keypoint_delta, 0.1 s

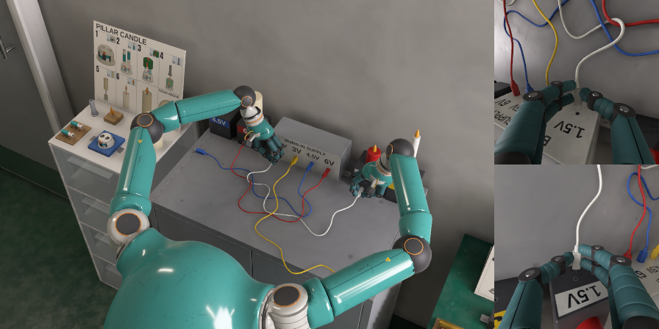R 298 1377 1185, -33 92 20, -85 -38 36, 6, tips 0 -12 144, 12 11 146, -12 11 146. L 40 1375 1333, 36 91 -19, -75 41 53, 5, tips 0 12 144, 12 -9 145, -12 -10 146. Base. Camera 1424, -2 72 69, 100 3 0

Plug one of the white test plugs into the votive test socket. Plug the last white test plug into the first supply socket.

R501499502497498504507502501t500518491i500484492m500485493 L503498503503498496496502501t500474485i500520489m500520490 B500500500
